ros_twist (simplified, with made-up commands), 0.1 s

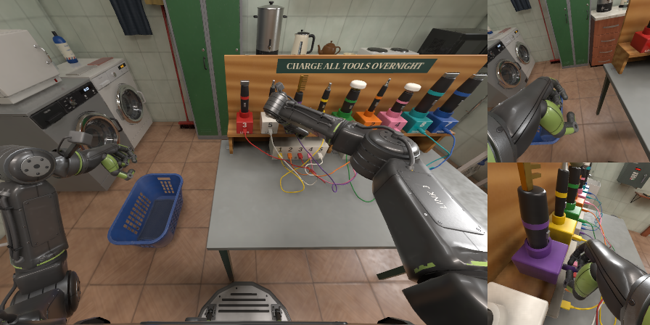R 670 -214 152, 42 -5 -90, -4 -100 4, 1, tips 14 36 106, 18 60 110, 7 45 63, -10 43 56, -22 42 51. L 442 336 180, 16 -44 -88, -96 -28 -4, 17, tips 17 -25 106, 17 -69 107, 6 -44 74, -10 -40 66, -22 -39 59. Base. Head 0 46. Camera 104 1 557, 69 0 -72, 0 -100 0

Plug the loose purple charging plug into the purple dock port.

right_twist: {linear: {x: -0.022, y: 0.002, z: 0.054}, angular: {x: 0.00, y: 0.00, z: 0.00}}
right_gripper: {position: 0.012}
right_thumb: {thumb_x: 0.010, thumb_y: -0.030, thumb_z: 0.003}
right_index: {index_x: -0.005, index_y: 0.020, index_z: -0.006}
right_middle: {middle_x: 0.000, middle_y: -0.005, middle_z: 0.030}
right_ring: {ring_x: -0.006, ring_y: -0.011, ring_z: 0.036}
right_little: {little_x: 0.002, little_y: -0.020, little_z: 0.021}
left_twist: {linear: {x: 0.000, y: 0.000, z: 0.000}, angular: {x: 0.00, y: 0.00, z: 0.00}}
left_gripper: {position: 0.017}
left_thumb: {thumb_x: 0.000, thumb_y: 0.000, thumb_z: 0.000}
left_index: {index_x: 0.000, index_y: 0.000, index_z: 0.000}
left_middle: {middle_x: 0.000, middle_y: 0.000, middle_z: 0.000}
left_ring: {ring_x: 0.000, ring_y: 0.000, ring_z: 0.000}
left_little: {little_x: 0.000, little_y: 0.000, little_z: 0.000}
cmd_vel: {linear: {x: 0.000, y: 0.000}, angular: {z: 0.00}}
head: {pan: 0.00, tilt: 0.00}
